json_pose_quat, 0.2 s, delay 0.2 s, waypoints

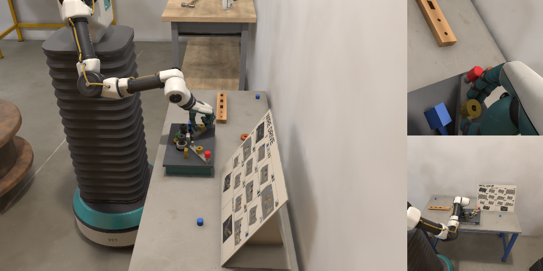R 478 -349 884, 5 -1 -100, 82 57 4, 29, tips 15 24 124, 24 69 126, 7 69 125, -10 41 66, -22 39 59. Base. Camera 548 -1588 1696, -4 82 -57, 100 5 0
{"arm": {"position": [0.478, -0.349, 0.884], "rotation": [0.023, 0.465, 0.885, 0.009], "gripper": 0.029, "thumb": [0.015, 0.024, 0.124], "index": [0.024, 0.069, 0.126], "middle": [0.007, 0.069, 0.125], "ring": [-0.010, 0.041, 0.066], "little": [-0.022, 0.039, 0.059]}, "base": [0.000, 0.000, 0.000]}

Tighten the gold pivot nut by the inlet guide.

{"arm": {"position": [0.479, -0.349, 0.885], "rotation": [0.024, 0.420, 0.907, 0.020], "gripper": 0.030, "ring": [-0.010, 0.041, 0.065], "little": [-0.021, 0.039, 0.058]}}
